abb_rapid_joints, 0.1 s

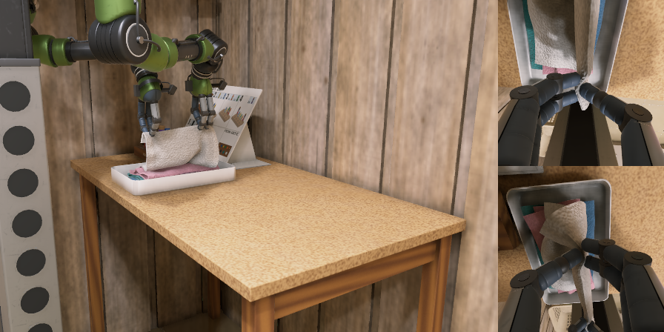R joints -18 -7 102 35 -77 114, 419 -49 972, 3 -2 -100, -15 -99 1, 0, tips 0 -7 142, 12 9 145, -12 9 145. L joints -44 -19 111 32 -70 120, 260 -24 963, 2 1 -100, -15 -99 -2, 0, tips 0 7 141, 12 -9 145, -12 -9 144. Torso joints 836. Base. Camera -425 -1172 1167, 66 72 -22, 74 -68 1
T_ROB_R: MoveAbsJ [-18.2,-6.7,102.2,34.8,-76.6,113.6], vmax, fine, tool0;
T_ROB_R: g_MoveTo 0.0;
T_ROB_R: Set_thumb [0.0,-7.0,142.1];
T_ROB_R: Set_index [11.5,8.9,144.6];
T_ROB_R: Set_middle [-11.5,9.2,144.9];
T_ROB_L: MoveAbsJ [-44.0,-19.2,111.4,32.4,-69.6,119.6], vmax, fine, tool0;
T_ROB_L: g_MoveTo 0.0;
T_ROB_L: Set_thumb [0.0,6.6,141.3];
T_ROB_L: Set_index [11.5,-9.0,144.5];
T_ROB_L: Set_middle [-11.5,-8.9,144.3];
Set_torso [836.3];
Set_base [0.0,0.0,0.0];

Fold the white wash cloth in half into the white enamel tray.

T_ROB_R: MoveAbsJ [-18.5,-6.7,102.8,34.3,-76.4,115.1], vmax, fine, tool0;
T_ROB_R: Set_thumb [0.0,7.5,135.1];
T_ROB_R: Set_index [11.5,-3.6,139.1];
T_ROB_R: Set_middle [-11.5,-4.3,139.4];
T_ROB_L: MoveAbsJ [-43.6,-19.3,112.0,32.7,-70.5,119.1], vmax, fine, tool0;
T_ROB_L: Set_thumb [0.0,-5.9,135.3];
T_ROB_L: Set_index [11.5,3.0,139.5];
T_ROB_L: Set_middle [-11.5,3.2,139.2];
Set_base [0.0,0.1,0.0];
